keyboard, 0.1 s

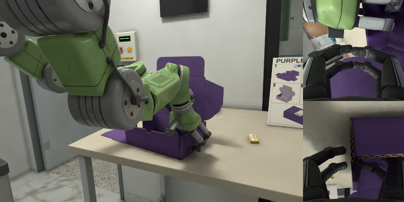R 110 325 744, 21 92 33, -77 -5 63, 26, tips 18 -21 131, 18 21 130, -18 21 131, -18 -21 131. L 119 213 792, 72 45 -53, -18 86 48, 0, tips 18 3 122, 18 -9 132, -18 -7 128, -18 7 128. Base. Camera 352, -1 22 97, 100 6 0

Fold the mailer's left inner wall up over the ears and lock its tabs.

L> a19 r1 w13 i2 q1 j3 z18 thumb 0 1 1
